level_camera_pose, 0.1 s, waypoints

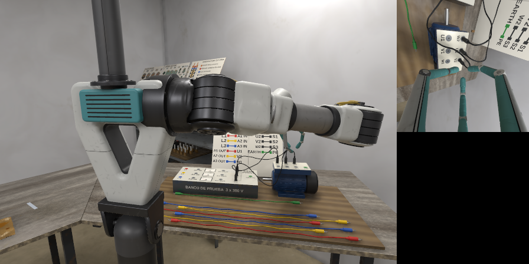R 436 318 1069, 40 82 42, 48 -58 66, 27, tips 0 -18 199, 18 11 200, -17 10 200. Base. Camera 1461, -1 21 98, 100 3 0
R609580517540582542548442566027t500500500i500500500m500500500 B500500500

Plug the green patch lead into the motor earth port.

R606576513538586534535452581025i498498499m501500500 B500499500
